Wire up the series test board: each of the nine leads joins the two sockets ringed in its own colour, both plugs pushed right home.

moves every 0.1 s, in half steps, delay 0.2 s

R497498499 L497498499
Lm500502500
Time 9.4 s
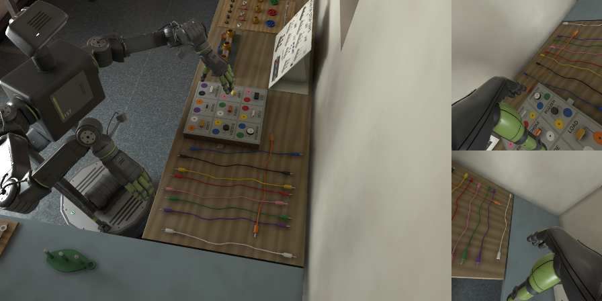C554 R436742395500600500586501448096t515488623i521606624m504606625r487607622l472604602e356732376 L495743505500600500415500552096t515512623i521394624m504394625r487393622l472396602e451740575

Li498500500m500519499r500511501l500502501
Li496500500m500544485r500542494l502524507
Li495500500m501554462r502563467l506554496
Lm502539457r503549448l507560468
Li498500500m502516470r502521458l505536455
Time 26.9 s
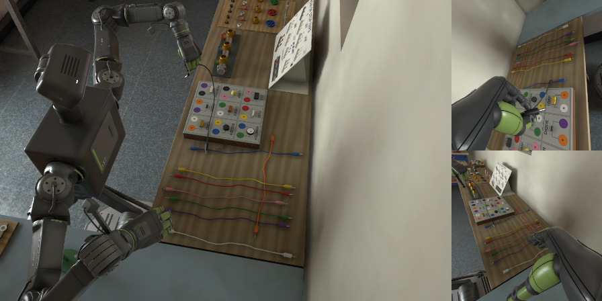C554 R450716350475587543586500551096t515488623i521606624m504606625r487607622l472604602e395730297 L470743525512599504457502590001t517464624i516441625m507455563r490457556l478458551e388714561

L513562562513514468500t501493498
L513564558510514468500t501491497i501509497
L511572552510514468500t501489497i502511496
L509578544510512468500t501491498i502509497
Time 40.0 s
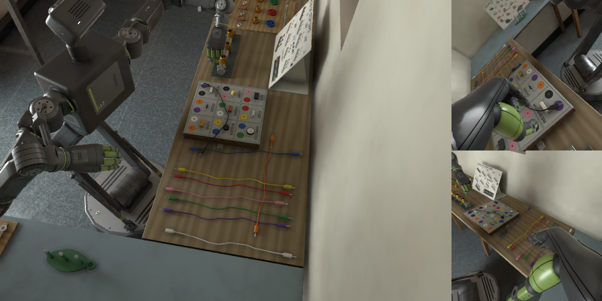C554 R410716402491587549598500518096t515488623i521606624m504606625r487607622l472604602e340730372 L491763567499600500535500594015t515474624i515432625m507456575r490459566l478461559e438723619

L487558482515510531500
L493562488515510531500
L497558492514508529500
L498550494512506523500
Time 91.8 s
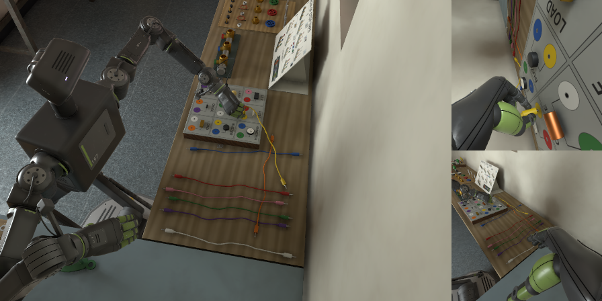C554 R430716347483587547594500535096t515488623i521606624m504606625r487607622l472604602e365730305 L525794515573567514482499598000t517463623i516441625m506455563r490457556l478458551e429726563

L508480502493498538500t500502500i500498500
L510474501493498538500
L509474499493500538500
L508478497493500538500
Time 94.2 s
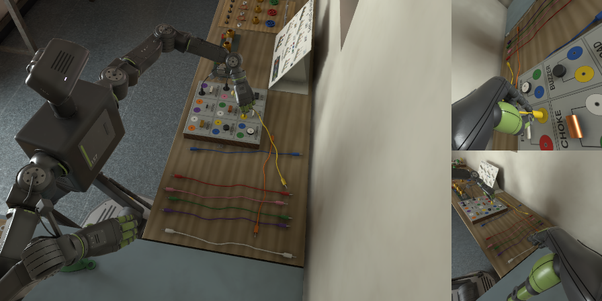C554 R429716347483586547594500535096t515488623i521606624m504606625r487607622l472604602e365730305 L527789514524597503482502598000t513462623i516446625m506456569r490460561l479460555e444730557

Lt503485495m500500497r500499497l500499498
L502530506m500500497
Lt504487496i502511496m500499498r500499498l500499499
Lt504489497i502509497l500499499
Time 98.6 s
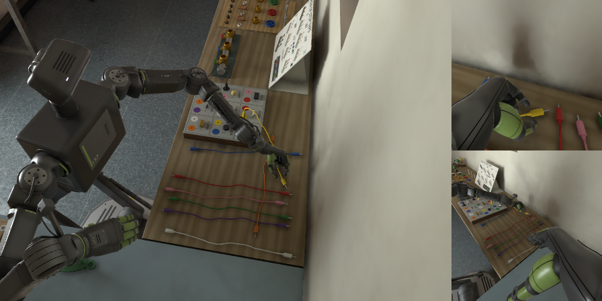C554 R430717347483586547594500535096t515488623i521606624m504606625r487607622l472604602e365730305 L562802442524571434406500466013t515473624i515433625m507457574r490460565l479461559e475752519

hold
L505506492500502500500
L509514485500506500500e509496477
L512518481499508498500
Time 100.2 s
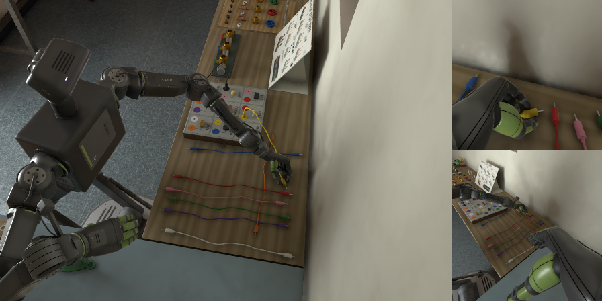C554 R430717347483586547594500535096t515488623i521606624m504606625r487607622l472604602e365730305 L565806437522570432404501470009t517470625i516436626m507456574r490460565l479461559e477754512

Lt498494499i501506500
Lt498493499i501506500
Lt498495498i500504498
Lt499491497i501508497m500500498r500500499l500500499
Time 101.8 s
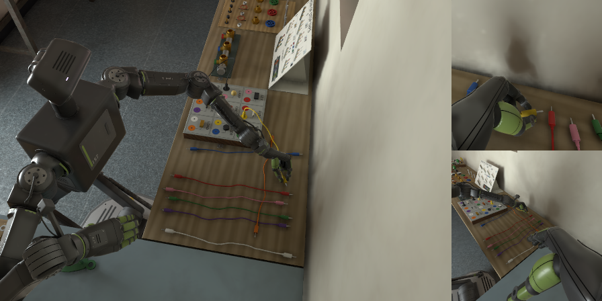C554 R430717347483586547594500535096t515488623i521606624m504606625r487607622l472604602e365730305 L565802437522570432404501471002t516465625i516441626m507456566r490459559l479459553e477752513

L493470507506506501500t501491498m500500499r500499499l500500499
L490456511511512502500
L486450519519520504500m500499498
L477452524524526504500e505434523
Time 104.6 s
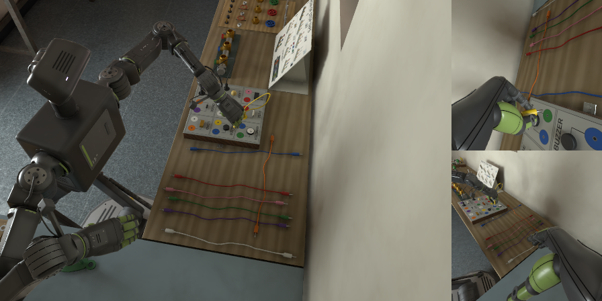C554 R430716347483586547594500535096t515488623i521606624m504606625r487607622l472604602e365730305 L515779487532593519441504580002t517465625i516441625m507455563r490457556l478458552e443727557

L456508542511526479500
L457512541509526477500
L456518539508526479500e411508516
L461522536506524480500e420500512
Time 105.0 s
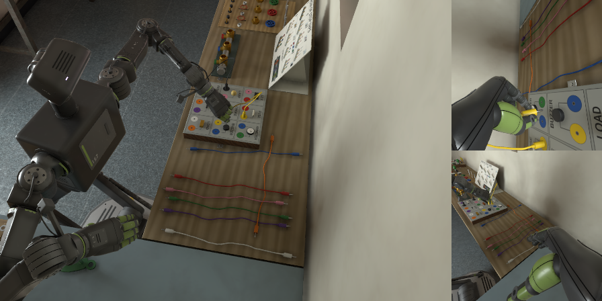C554 R430716347483586547594500535096t515488623i521606624m504606625r487607622l472604602e365730305 L505781497553583519461504592002t517465625i516441625m507455563r490457556l478458552e421729565

L468526532505524478500e435490506
L474528526504520481500e457482503
L483524518503514486500e477478501
L490516511502510492500e492486498
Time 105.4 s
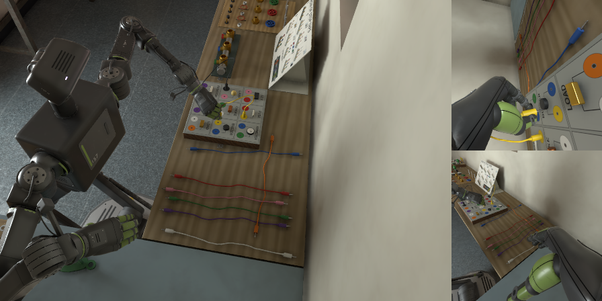C554 R430716347483587547594500535096t515488623i521606624m504606625r487607622l472604602e365730305 L498786503567573512477505597002t517465625i516441625m507455563r490457556l478458552e408728567

L498506504e497496499
Le500500500
hold
hold
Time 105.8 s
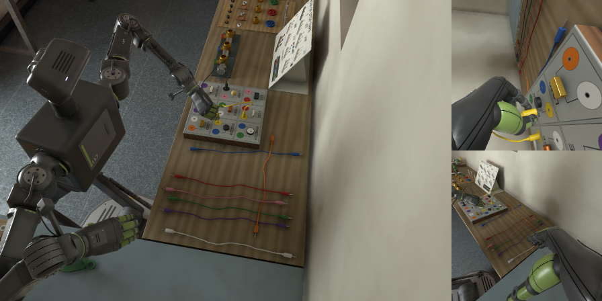C554 R430716347483587547594500535096t515488623i521606624m504606625r487607622l472604602e366730305 L497788505572569509483505598002t517465625i516441625m507455563r490457556l478458552e405726567

hold
hold
L502500499
hold
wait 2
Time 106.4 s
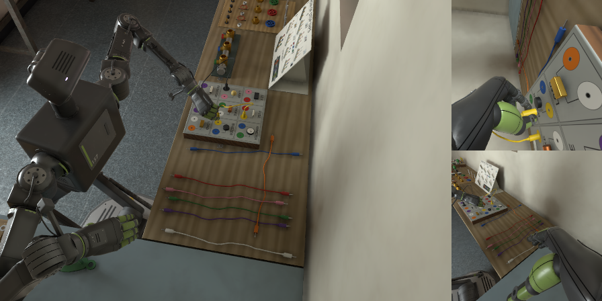C554 R430716347483587547594500535096t515488623i521606624m504606625r487607622l472604602e366730305 L497788505571569509482505598002t517465625i516441625m507455563r490457556l478458552e405726567

L499502498503500501500t500492498i501508498m500500501r500500501
L499508498507500500500i501507498l501501500
L500512500507500500500t500493498l501501501
L500510500504500500500m500501501
L500508500t500494498r500501501
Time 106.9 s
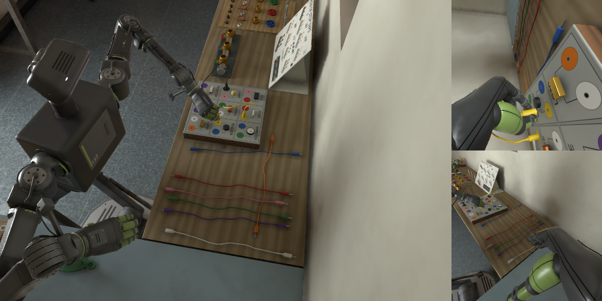C554 R430716347483587547594500535096t515488623i521606624m504606625r487607622l472604602e366730305 L497789505571569511482503598002t517465625i516441626m507455564r490457557l478458552e405727567

L500506500i501507498m500500501
L500506500l500500501
Lm500500501
L500502500
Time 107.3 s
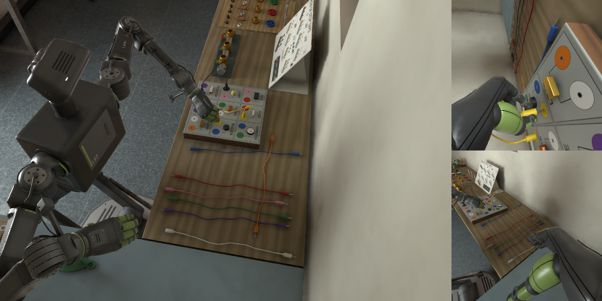C554 R430716347483587547594500535096t515488623i521606624m504606625r487607622l472604602e366730305 L497791505571569512482501598002t517465625i516441626m507456565r490458558l479459553e406729567

L502502499
L502502499
L499502503
L497502502
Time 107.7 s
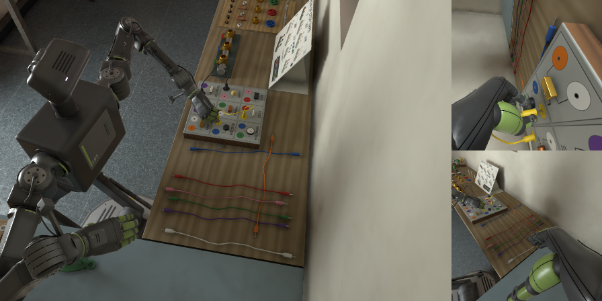C554 R430716347483587547594500535096t515488623i521606624m504606625r487607622l472604602e366730305 L497792505572569512482501598002t517465625i516441626m507456566r490458558l478459553e406730567

L497504499
hold
hold
Lt502493498i501508498
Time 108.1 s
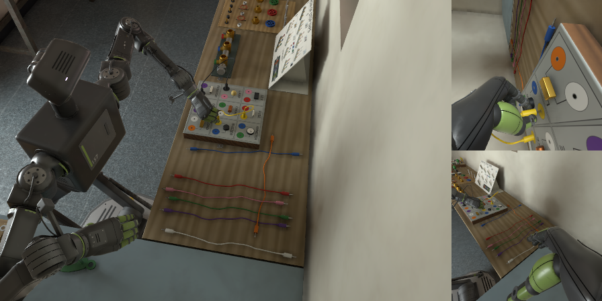C554 R430716347483587547594500535096t515488623i521606624m504606625r487607622l472604602e366730305 L497793505572569512482501598002t516465625i516441626m507456566r490458558l478459553e406730567

Lt502491497i501509497m499500499l500500499
Lt502490497i501510496r500499499
Lt502489497i502512496m500499498r500499498l500499498
Lt502488496i502512496
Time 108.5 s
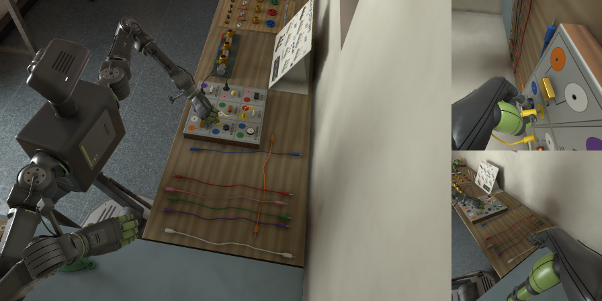C554 R430716347483587547594500535096t515488623i521606624m504606625r487607622l472604602e366730305 L497793505572569512482501598001t516465625i516441626m507456566r490458558l478459553e406730567

Lt500487496i502513496
Lm500500499
L503502501502500499500
L504502502503500501500t500487496
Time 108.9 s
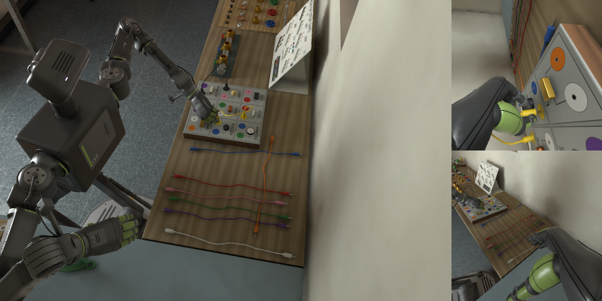C554 R430716347483587547594500535096t515488623i521606624m504606625r487607622l472604602e366730305 L497793505572569512482501598001t516465624i516441626m507455564r490457556l478458551e406730567

L502504503503500501500
L502506503
hold
hold
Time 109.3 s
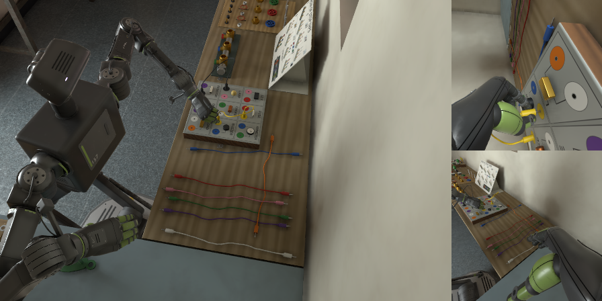C554 R430716347483587547594500535096t515488623i521606624m504606625r487607622l472604602e366730305 L497793505572568513483499598001t515464624i516441626m507455563r490457556l478458551e406731567

hold
hold
L500504504t503483494i503518493
L502504506t503482493i503519492
hold
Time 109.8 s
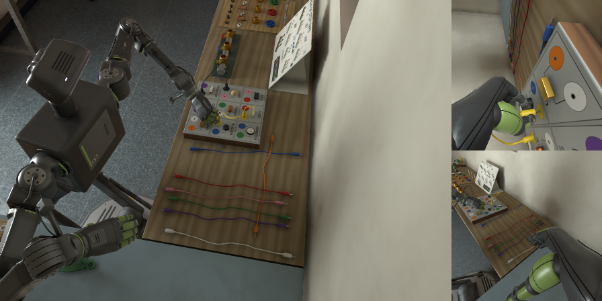C554 R430716347483587547594500535096t515488623i521606624m504606625r487607622l472604602e366730305 L497793505572568513483499598001t515464624i516441626m507455563r490457556l478458551e406731567

L503506505
hold
L500508504
hold
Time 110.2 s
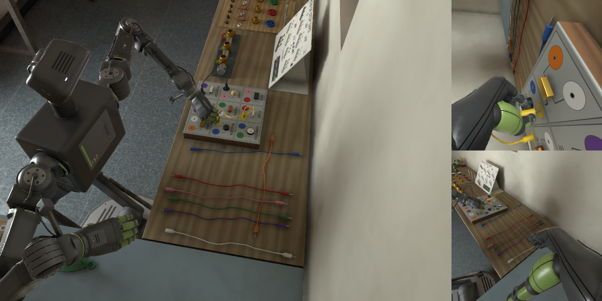C554 R430716347483587547594500535096t515488623i521606624m504606625r487607622l472604602e366730305 L497794505572568513483500598000t515463624i516441626m507455563r490457556l478458551e406731567

L502506506501498502500
hold
hold
L502508506
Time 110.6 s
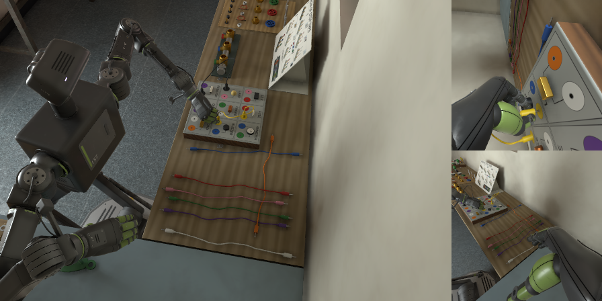C554 R430716347483587547594500535096t515488623i521606624m504606625r487607622l472604602e366730305 L497794505572568513482499598000t515463624i515441626m507455563r490457556l478458551e406731567

L502510506
hold
L502504506
hold
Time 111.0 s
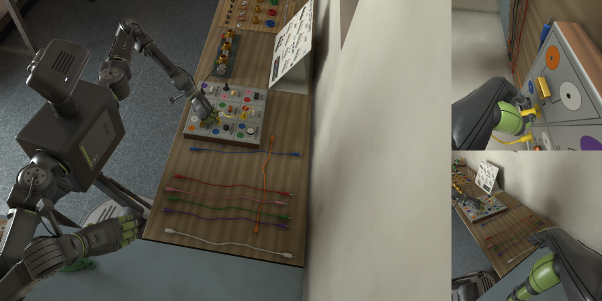C554 R430716347483587547594500535096t515488623i521606624m504606625r487607622l472604602e366730305 L497795506572568513482499598000t516463624i516441626m507455563r490457556l478458551e406731567

hold
hold
hold
L503496505498500515500t501490497i502511496e523470502
L508490505496500531500t500499500i500501500
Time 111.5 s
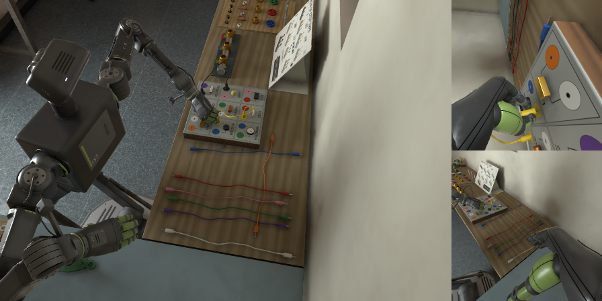C554 R430716347483587547594500535096t515488623i521606624m504606625r487607622l472604602e366730305 L497795506572568513482499598000t516463624i516441626m507455563r490457556l478458551e406731567

L511486502495498536500t500502500i500499500
L510480501493498538500t499505500i500497500
L512474500492500536500
L511474498492500536500
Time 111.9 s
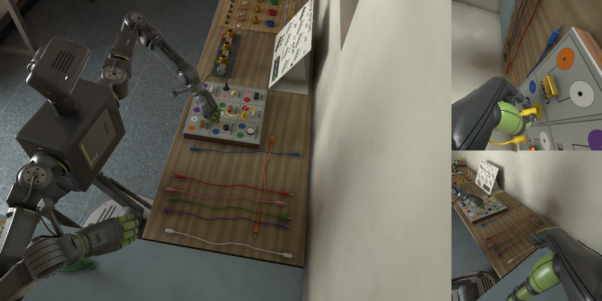C554 R430716347483586547594500535096t515488623i521606624m504606625r487607622l472604602e365730305 L497793506555583511482499598003t517464624i515438626m507455563r490457556l478458551e413723566

L508478497493500538500i499500500m500500502r500501502l500501501
L508482497492500536500t499501500i500501499m500502504l501502503
L506488498495500522500m500501507r500502506l501502506
Li500501500m500500505r500501504l500500504
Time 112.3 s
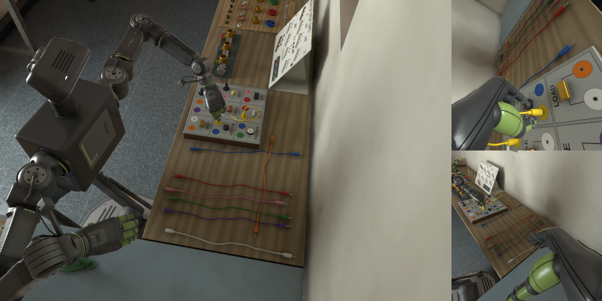C554 R430716347483587547594500535096t515488623i521606624m504606625r487607622l472604602e365730305 L498789506530595505482500598007t516468624i515436626m507455564r490458557l478459552e420724565

Lt499501500m500500503l500500503
L498498501500500500500m500500502r500500502l500500502
Lm499500502
Lm499500502r500500502
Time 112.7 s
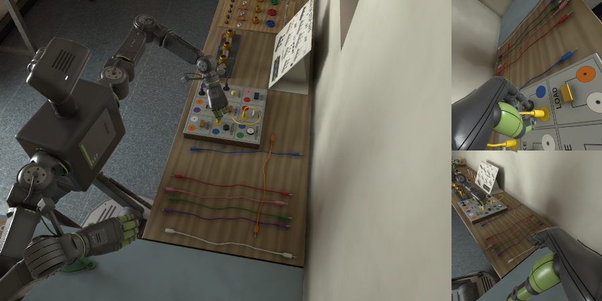C554 R430716347483587547594500535096t515488623i521606624m504606625r487607622l472604602e365730305 L499788506523597503482501598007t515469624i515437626m507457570r490459562l478460557e424725565

Lm500500502r500500502l500500501
Lm500500502r500500502
Lm500500502
Ll501501501
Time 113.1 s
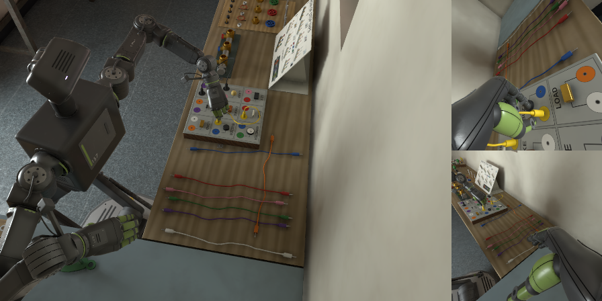C554 R430716347483587547594500535096t515488623i521606624m504606625r487607622l472604602e365730305 L499788506523597503482501598007t515469624i515437626m506457572r490460565l478460559e424725565

Lt500499501i500504500
Lt500496501i501506500
Lt500495500i501506500
Li500503499
Lt500493498i501507498l500500499
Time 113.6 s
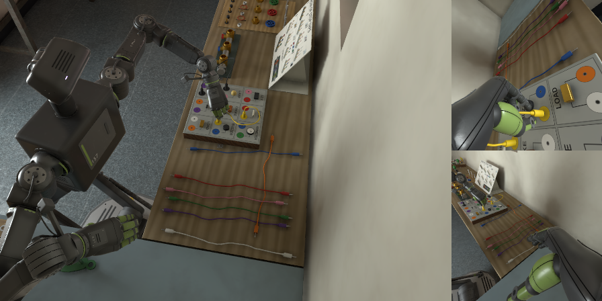C554 R430716347483587547594500535096t515488623i521606624m504606625r487607622l472604602e365730305 L499788506523597503482501598003t515467625i516442626m506457574r490460566l479461560e424725565

L499500498t500499500i500502500l500500499
Lt500493498i501508498m500500499r500500499
L497506499t501486495i502514494m500500497r500500497l500500498
L497512499t502484495i503515494l501500497
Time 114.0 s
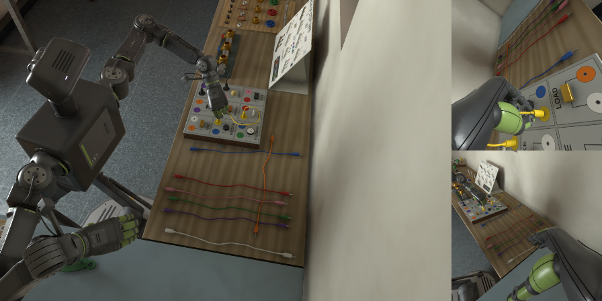C554 R430716347483587547594500535096t515488623i521606624m504606625r487607622l472604602e365730305 L499788506523597503482501598000t515464624i516445626m506457574r490460566l479461559e424725565

L498518501t501488496i502512496m500500497r500500497
L498522501m500500497r500500497l501499497
L498528504t501491497i501510496m500500497
L499532506t502493498i501508497m500500497r499500497l500500498
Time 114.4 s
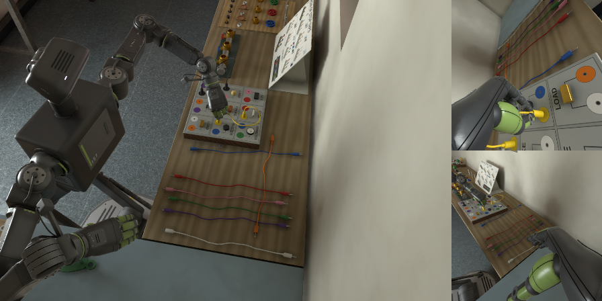C554 R430716347483587547594500535096t515488623i521606624m504606625r487607622l472604602e365730305 L499789505524597503482501598000t514462624i516446625m506457570r491460562l479461556e424725565

L499534506t503494499i501506498m500500497l500500498
L500528504t503493498i501506498m500500497r500499498l500499498
Lm500499498
L502528506t503492498r500498499l500499500
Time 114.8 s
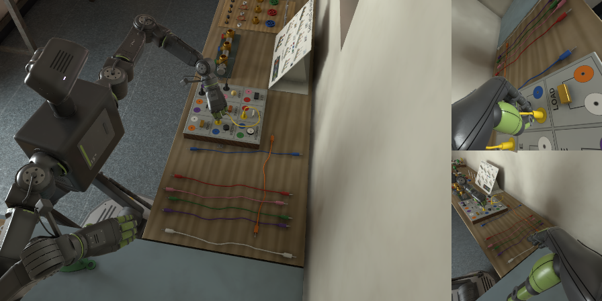C554 R429716347483587547594499535096t515488623i521606624m504606625r487607622l472604602e365730305 L498791505525597503482502598000t513464624i517447625m506456567r490460559l479460553e424725565

hold
Lm500500501r500500501l500500501
hold
L502520506t503494499i501503499m500500502r500500502l500500502
L502510506t502501500i499495501m500501505r500502503l500500503
L502500506t502508500i498488500m500500504r500503504l501502505
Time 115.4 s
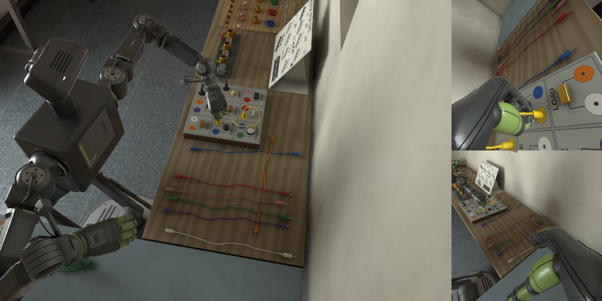C554 R429716347483587547594499535096t515488623i521606624m504606625r487607622l472604602e365730305 L498791505524597503482501598000t513464624i517447625m506456566r490458559l478459554e424725565

L500490504t502510500i499487500m500499504r500502504l500502504
L493480500i499488500m500500502l500501503
L480470494i499495500m500500502e482504505
L475458490500502507500m500500502r500499501
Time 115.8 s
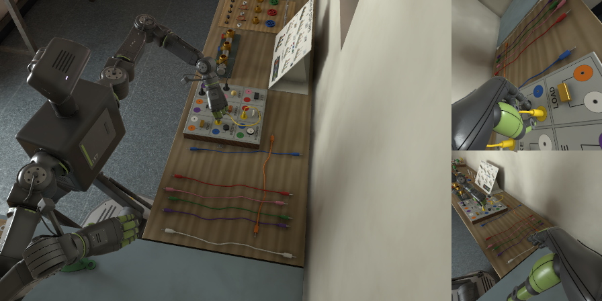C554 R430716347483587547594500535096t515488623i521606624m504606625r487607622l472604602e365730305 L498789506523597503482501598011t515471624i515435625m506455571r490461564l478461558e424725565

L475444487498506515500i500501500m500500502r500499501
L478436473496508524500r500499501
L479436456498510530500m500501501
L477460437497512533500r500500501
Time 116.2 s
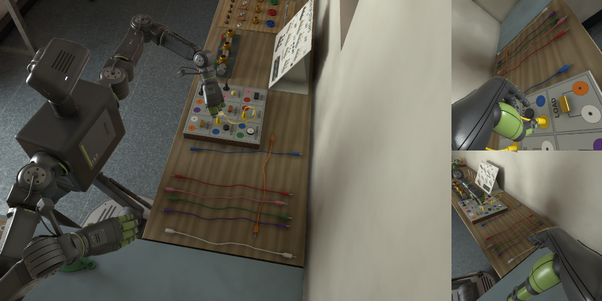C554 R430716347483587547594500535096t515488623i521606624m504606625r487607622l472604602e365730305 L493779503516599502485501599015t515474624i515432625m506456574r490460565l478461559e421725565

L471492421497512533500
L467516414498512534500
L466528413498512534500
L469534413500510533500
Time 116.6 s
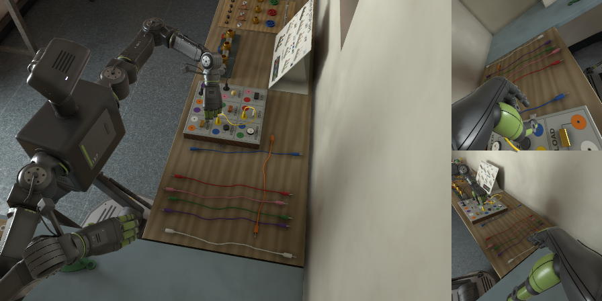C554 R430716347483587547594500535096t515488623i521606624m504606625r487607622l472604602e365730305 L486774488491600499494500600014t515474624i515433625m507457574r490460566l478461559e434726562

L469538418501510532500
L468542419500512533500
L466544420501512532500e572524438
L468544423503510531500e567522434
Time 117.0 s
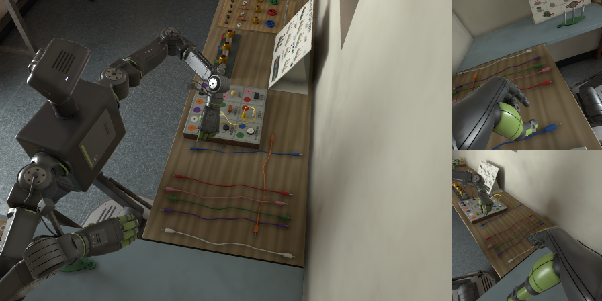C554 R430716347483587547594500535096t515488623i521606624m504606625r487607622l472604602e365730305 L479781469466594501503500600014t515474624i515433625m507457574r490460566l478461559e451730553

L468544428502510529500
L468544438503510527500
L469540447503508524500
L473536458501506521500
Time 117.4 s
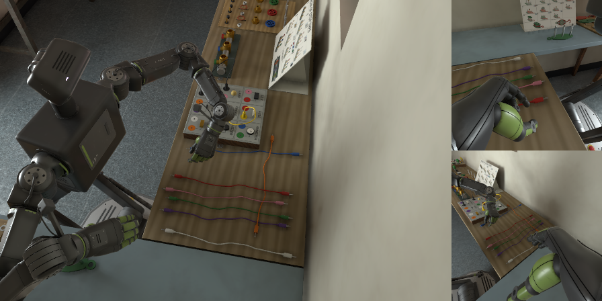C554 R430717347483587547594500535096t515488623i521606624m504606625r487607622l472604602e365730305 L471792451442581508513499599014t515474624i515433625m507457574r490460566l478461559e469739535

L477532467501506516500
L482526478501504513500
L486522485501504509500
L491514494500502504500
